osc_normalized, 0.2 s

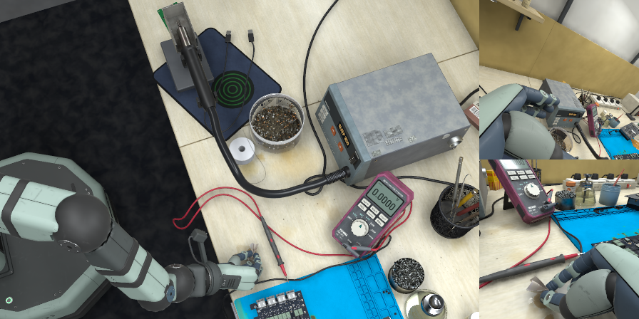R 571 -427 11, 50 51 -70, 71 -70 0, 0, tips 13 32 104, 14 44 105, 6 36 59, -8 34 53. L 543 105 382, -7 -97 -23, -99 4 14, 81, tips 13 10 103, 18 -89 104, 3 -89 105, -11 -90 102. Camera 461 -757 1355, 11 37 -92, 94 -33 -3

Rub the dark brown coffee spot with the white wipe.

[0.021, 0.033, 0.004, 0.000, 0.000, 0.000, 0.99, 0.000, 0.000, 0.000, 0.000, 0.000, 0.000, 0.000, 0.000, 0.000, 0.000, 0.000, 0.000, 0.000, 0.000, 0.000, 0.000, 0.000, 0.000, -1.00, 0.000, 0.000, 0.000, 0.000, 0.000, 0.000, 0.000, 0.000, 0.000, 0.000, 0.000, 0.000]
